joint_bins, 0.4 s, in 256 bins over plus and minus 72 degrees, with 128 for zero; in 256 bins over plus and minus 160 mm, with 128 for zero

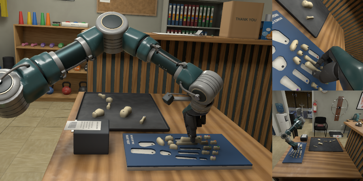R joints 135 47 85 85 -90 -83 -136, 161 -699 60, 0 -15 -99, 100 -3 0, 0, tips 15 36 125, 16 58 126, 6 44 67, -10 41 60, -21 40 54. Torso joints 503. Base. Camera -593 -414 413, 96 -12 -26, -11 -99 6

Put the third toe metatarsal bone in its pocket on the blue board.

127 129 129 128 129 129 127 0 128 128 128 128 128 128 128 128 128 128 128 128 128 128 128 128 128 128 128
